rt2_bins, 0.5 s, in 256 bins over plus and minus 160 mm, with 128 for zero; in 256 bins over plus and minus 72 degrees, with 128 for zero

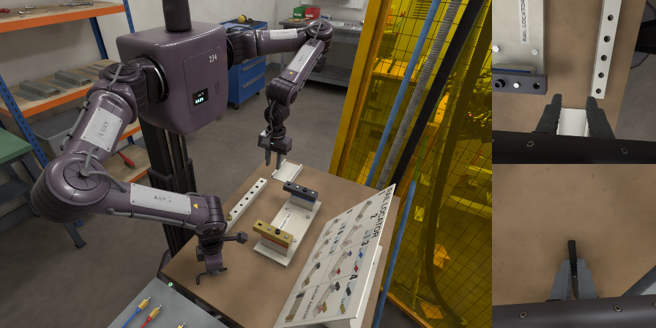R 328 -258 13, 0 0 -100, 70 -71 0, 8. L 311 130 162, 0 0 -100, -100 -1 0, 32. Base. Camera 657 -591 772, -43 67 -61, 84 54 0

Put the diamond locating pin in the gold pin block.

0 128 126 141 128 128 128 163 104 43 99 128 128 128 182 128 128 128
